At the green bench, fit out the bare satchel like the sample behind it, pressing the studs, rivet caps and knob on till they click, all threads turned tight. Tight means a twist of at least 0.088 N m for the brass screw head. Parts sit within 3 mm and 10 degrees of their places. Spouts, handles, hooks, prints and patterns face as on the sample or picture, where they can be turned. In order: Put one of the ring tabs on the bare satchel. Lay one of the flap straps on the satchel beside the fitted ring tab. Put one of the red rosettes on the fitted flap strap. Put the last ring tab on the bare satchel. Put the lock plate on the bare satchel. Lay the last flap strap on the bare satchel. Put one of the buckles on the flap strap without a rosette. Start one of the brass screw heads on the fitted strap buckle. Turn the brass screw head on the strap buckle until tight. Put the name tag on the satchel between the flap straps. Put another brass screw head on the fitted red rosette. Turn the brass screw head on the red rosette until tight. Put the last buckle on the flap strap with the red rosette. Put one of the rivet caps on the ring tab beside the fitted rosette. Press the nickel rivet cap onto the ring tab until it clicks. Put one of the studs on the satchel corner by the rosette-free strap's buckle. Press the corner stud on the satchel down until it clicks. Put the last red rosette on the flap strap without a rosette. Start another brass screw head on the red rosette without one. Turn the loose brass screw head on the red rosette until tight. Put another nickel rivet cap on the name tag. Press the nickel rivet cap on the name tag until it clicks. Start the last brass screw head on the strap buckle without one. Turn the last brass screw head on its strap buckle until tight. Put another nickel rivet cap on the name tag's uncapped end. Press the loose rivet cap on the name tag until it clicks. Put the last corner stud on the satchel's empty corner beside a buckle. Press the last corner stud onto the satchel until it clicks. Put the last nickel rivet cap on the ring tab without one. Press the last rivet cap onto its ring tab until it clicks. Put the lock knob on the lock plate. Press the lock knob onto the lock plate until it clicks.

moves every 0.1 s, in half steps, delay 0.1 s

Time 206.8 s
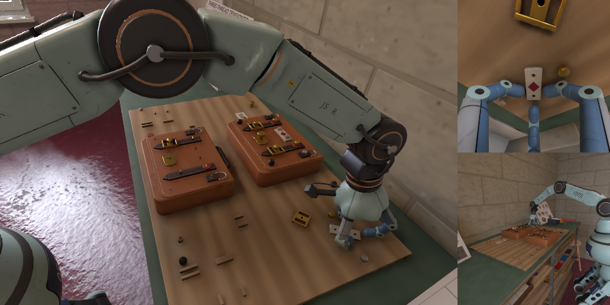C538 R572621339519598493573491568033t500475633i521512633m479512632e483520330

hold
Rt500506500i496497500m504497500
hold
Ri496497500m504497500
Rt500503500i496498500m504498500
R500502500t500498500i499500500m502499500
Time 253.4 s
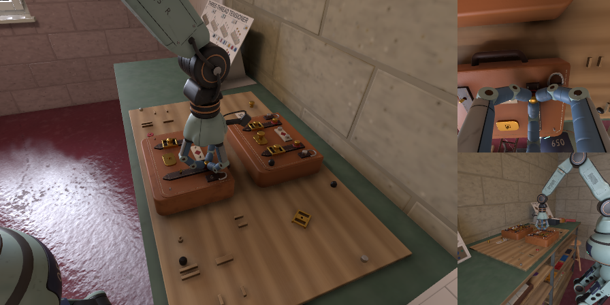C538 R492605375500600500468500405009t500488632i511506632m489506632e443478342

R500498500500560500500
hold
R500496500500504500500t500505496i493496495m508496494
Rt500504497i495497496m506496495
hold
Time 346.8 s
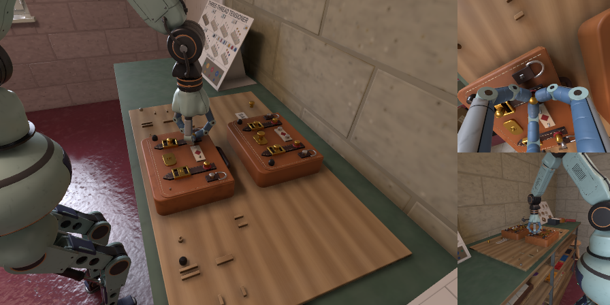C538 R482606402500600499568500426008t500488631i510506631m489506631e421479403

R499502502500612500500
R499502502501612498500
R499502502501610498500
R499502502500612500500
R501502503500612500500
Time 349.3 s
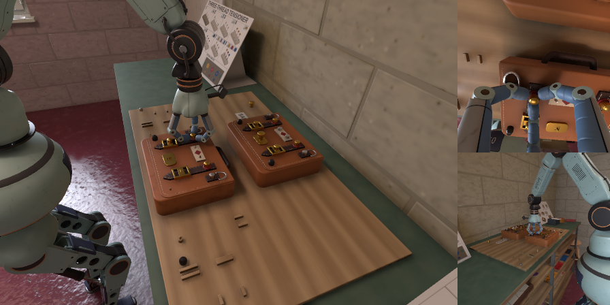C538 R482606402500600500508500400018t500483632i515508632m485508632e421479403

R500500500500392500500
R498500499500392500500
R500500500499392502500
R500500500499392502500
R500500500500394500500
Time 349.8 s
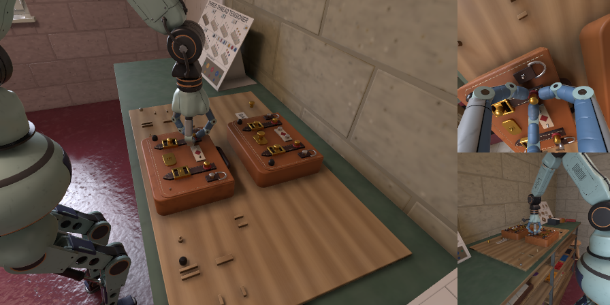C538 R482606402499600499593500462019t500483632i515509632m485509632e421480404

R500500500500394500500
R500500500500392500500
R500500500500390500500
R500498500500392500500
R500498500500392500500
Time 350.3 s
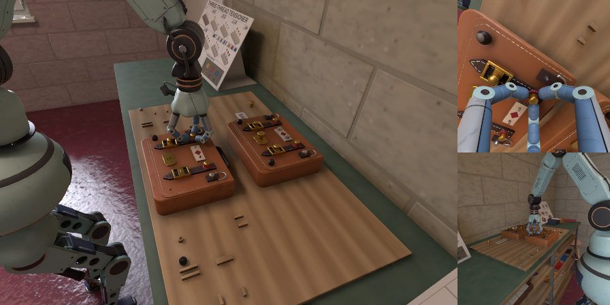C538 R482606402500600500581500558019t500483632i515509632m485509632e421479403

R500500500499394502500
R500500500499392502500
R500500500500392500500
R500500500500392500500
R500500500500392500500
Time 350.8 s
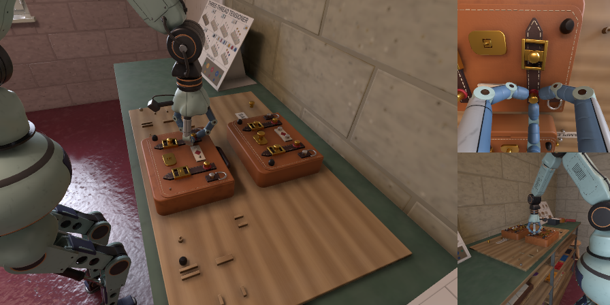C538 R482606402500600499495501600019t500483632i515509632m485509632e421479403

R500500500500392500500
R500500500500394500500
R500500500500392500500
R500500500500392500500
R500500500499398502500
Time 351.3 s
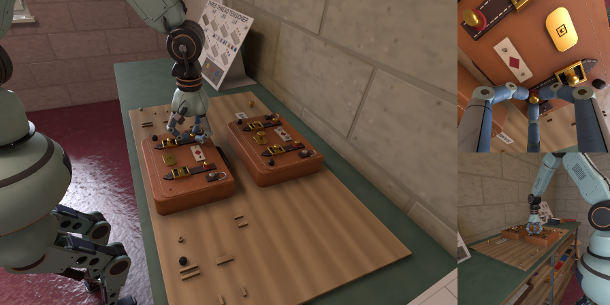C538 R482605402500600500419500558019t500483632i515509632m485509632e421479403

R500500500500436500500
R500500500500476500500
hold
hold
R500500500500508500500t500505500i496498500m504498500
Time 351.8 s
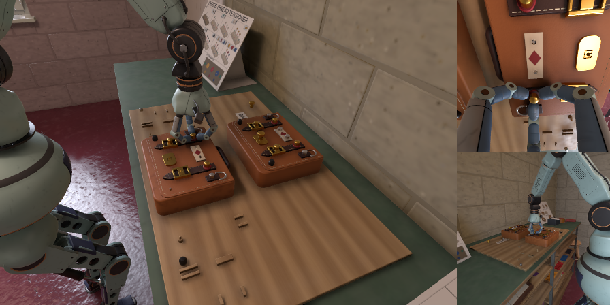C538 R482605402499600499403500522019t500483632i515509632m485509632e421479403

R500500500500516500500
R500500500500522500500t500505500i496498500m504498500
R500500500500528500500t500499500i499500500m504498500
R500500500500542500500t500500499m500499500
R500500500500560500500t500503498i495497497m504498497
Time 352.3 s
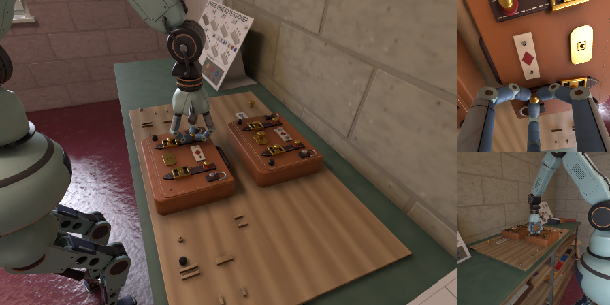C538 R482605402499600499409500541012t500486633i513507633m489507633e421479403

R500500500500582500500t500506496i492495494m507496494
R500500500500596500500t500507496i491495493m508495493
R500500500500602500500t500507496i491495494m508494494
R500500500498604499500i490495493m509494493
R500498500498606499500t500507496
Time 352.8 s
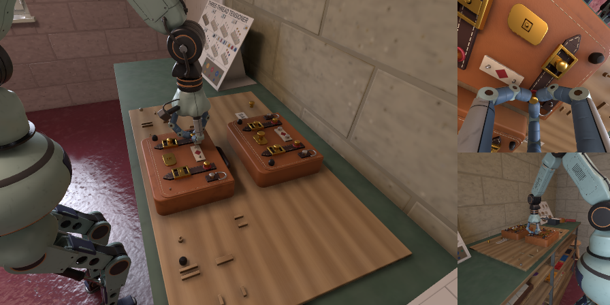C538 R482606402500600499478501597008t500488632i511506632m490507631e421479403

R500498500500606500500m508494494
R500498500501604498500t500507495
R500498500501604498500
R500498500500606500500
R500498500500604500500
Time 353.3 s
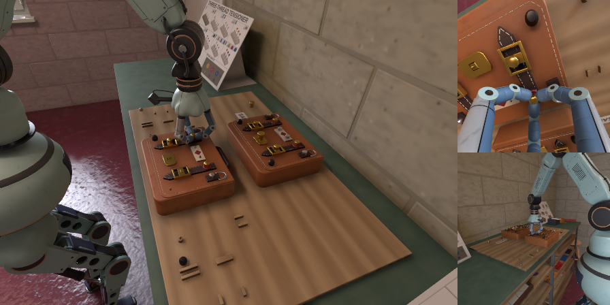C538 R482606402500600499568501573008t500488632i510507632m490507632e421479403

R500498500500606500500
R500498500500606500500
R500498500500604500500
R499498502501604498500
R500498500501604498500
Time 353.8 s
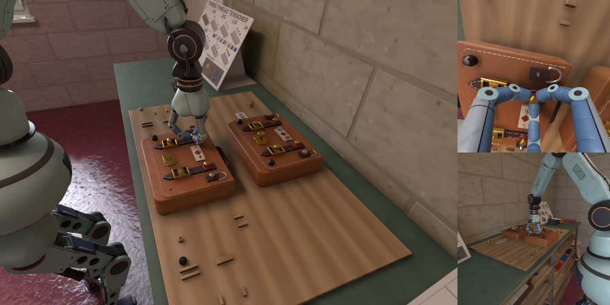C538 R482606402499600499600501493008t500488632i510506632m490507632e421480403

R500498500500604500500
R499498502500606500500
R499498502500604500500
R500498500500604500500t500507495i492494494m508493493
R500498500500604500500
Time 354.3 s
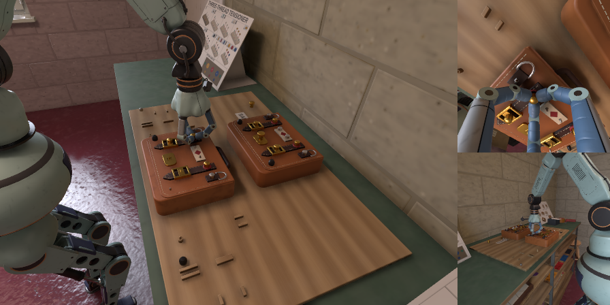C538 R482606402500600500551500414008t500488632i510507632m490507632e421479403

R499498502500606500500
R499498502500606500500
R502498501498604499500
R502498501498604499500
R501498503500606500500
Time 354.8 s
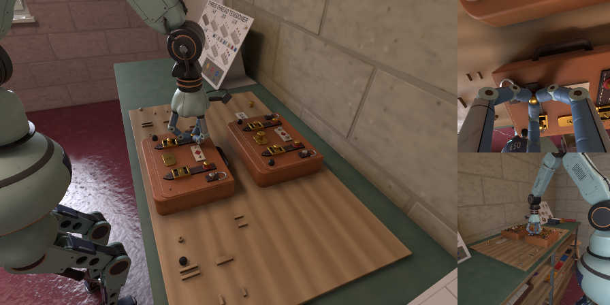C538 R482606402500600499448499414008t500488632i510507632m490506632e421479403

R500498500500606500500
R502498501500606500500
R502498501500598500500
R502498501500562500500
hold
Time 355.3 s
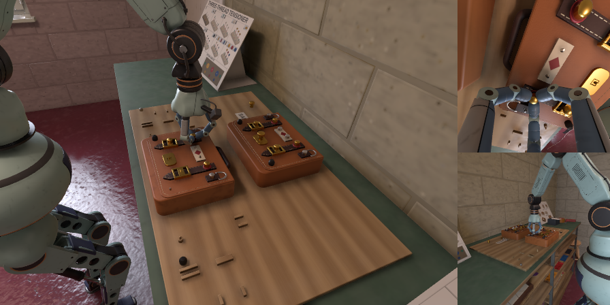C538 R482606402499600500402499480008t500488632i510507632m490506632e421480403

hold
R500498500500500500500
hold
hold
R502498501500492500500t500504497i495497497m504496497
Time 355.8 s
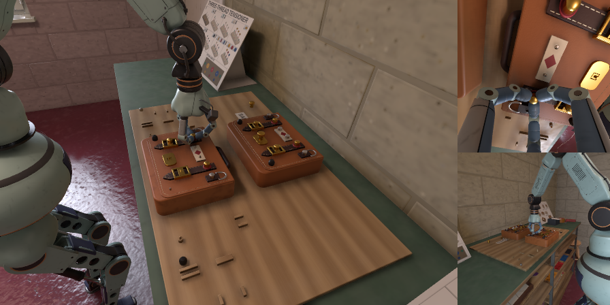C538 R482606402499600500401499484008t500488632i510506632m490506632e421479403

R502498501500484500500t500501500i499499500m501499500
R500498500500468500500t500498500i501501500m499501500
R500498500500450500500t500496500i503501500m497502500
R500500500500426500500i503501499
R500500500500404500500m498501499
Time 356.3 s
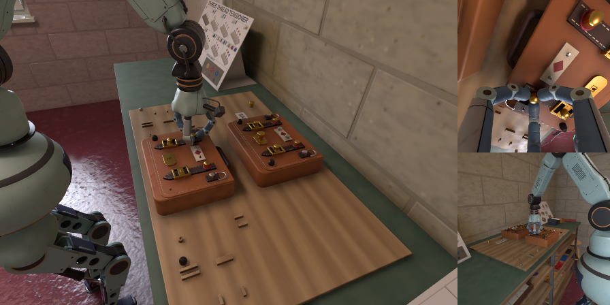C538 R482605402499600500415499448015t500484632i513508632m487508632e421479403

R500500500500394500500t500499500
R500500500500392500500t500499500i501501500m498500500
R500500500500392500500
R500500500500392500500i501500501
R500500500500394500500m499501501
